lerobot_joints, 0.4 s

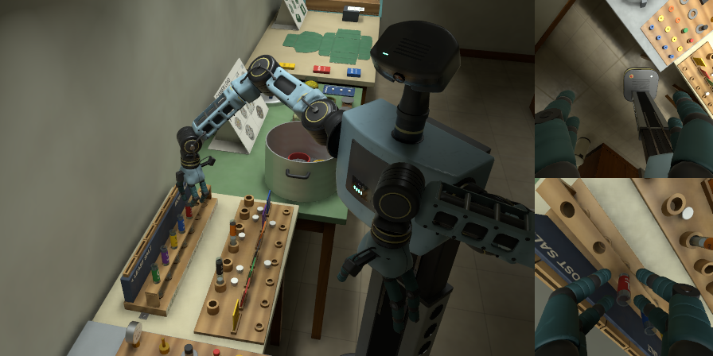R joints 53 102 -93 89 -80 49 67, 270 -608 162, 1 -1 -100, -10 99 -1, 28, tips 19 -22 131, 19 22 131, -19 20 130, -19 -20 130. L joints 146 59 -114 121 -54 98 -32, 351 215 526, 0 0 -100, 0 -100 0, 112, tips 19 66 131, 19 -66 131, -19 -66 131, -19 66 131. Torso joints 869. Base. Camera 853 563 1189, -49 -64 -59, -81 59 2
{"right_j1.pos": 52.6, "right_j2.pos": 101.9, "right_j3.pos": -93.4, "right_j4.pos": 89.1, "right_j5.pos": -80.0, "right_j6.pos": 49.3, "right_j7.pos": 67.4, "right_grip.pos": 25, "right_thumb_x.pos": 18.7, "right_thumb_y.pos": -22.4, "right_thumb_z.pos": 131.3, "right_index_x.pos": 18.6, "right_index_y.pos": 22.1, "right_index_z.pos": 131.3, "right_middle_x.pos": -18.6, "right_middle_y.pos": 20.3, "right_middle_z.pos": 130.5, "right_ring_x.pos": -18.6, "right_ring_y.pos": -20.4, "right_ring_z.pos": 130.4, "left_j1.pos": 146.2, "left_j2.pos": 59.0, "left_j3.pos": -114.4, "left_j4.pos": 120.5, "left_j5.pos": -54.0, "left_j6.pos": 98.3, "left_j7.pos": -31.9, "left_grip.pos": 100, "left_thumb_x.pos": 18.6, "left_thumb_y.pos": 66.1, "left_thumb_z.pos": 131.0, "left_index_x.pos": 18.6, "left_index_y.pos": -66.1, "left_index_z.pos": 131.0, "left_middle_x.pos": -18.6, "left_middle_y.pos": -66.1, "left_middle_z.pos": 131.0, "left_ring_x.pos": -18.6, "left_ring_y.pos": 66.1, "left_ring_z.pos": 131.0, "t1.pos": 869.2, "forward.pos": 0.0, "left.pos": 0.0, "turn_left.pos": 0.0}

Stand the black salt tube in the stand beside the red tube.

{"right_j1.pos": 56.2, "right_j2.pos": 109.3, "right_j3.pos": -87.7, "right_j4.pos": 107.1, "right_j5.pos": -88.3, "right_j6.pos": 57.6, "right_j7.pos": 81.7, "right_grip.pos": 25, "right_thumb_x.pos": 18.7, "right_thumb_y.pos": -22.0, "right_thumb_z.pos": 131.2, "right_index_x.pos": 18.6, "right_index_y.pos": 21.8, "right_index_z.pos": 131.3, "right_middle_x.pos": -18.6, "right_middle_y.pos": 22.3, "right_middle_z.pos": 130.8, "right_ring_x.pos": -18.6, "right_ring_y.pos": -22.2, "right_ring_z.pos": 130.8, "left_j1.pos": 146.1, "left_j2.pos": 58.9, "left_j3.pos": -114.4, "left_j4.pos": 120.4, "left_j5.pos": -54.0, "left_j6.pos": 98.3, "left_j7.pos": -32.0, "left_grip.pos": 100, "left_thumb_x.pos": 18.6, "left_thumb_y.pos": 66.1, "left_thumb_z.pos": 131.0, "left_index_x.pos": 18.6, "left_index_y.pos": -66.1, "left_index_z.pos": 131.0, "left_middle_x.pos": -18.6, "left_middle_y.pos": -66.1, "left_middle_z.pos": 131.0, "left_ring_x.pos": -18.6, "left_ring_y.pos": 66.1, "left_ring_z.pos": 131.0, "t1.pos": 868.8, "forward.pos": -0.1, "left.pos": -0.1, "turn_left.pos": 0.0}
